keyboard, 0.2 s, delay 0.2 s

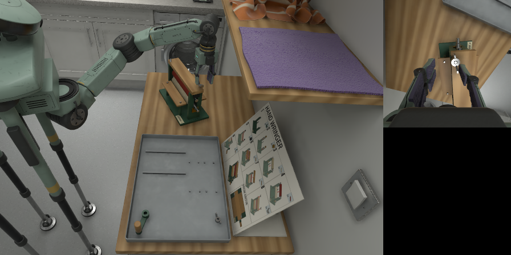R 99 663 963, 0 100 0, -94 0 -35, 50. Base. Camera 890, 5 71 70, 100 -7 0

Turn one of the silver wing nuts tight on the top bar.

> d4 r9 s11 x1
